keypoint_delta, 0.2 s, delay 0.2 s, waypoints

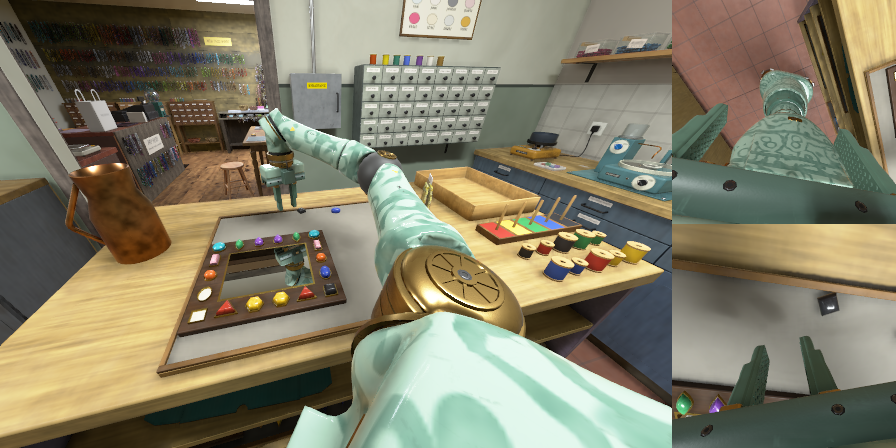R -146 299 599, 0 100 -1, 82 1 57, 33. L -294 35 -66, 0 100 0, 38 0 92, 110. Base. Head -68 32. Camera 1427, 0 52 85, 100 0 0

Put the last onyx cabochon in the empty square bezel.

R530507548503501500499501506 L500500500 B500500500 E501500
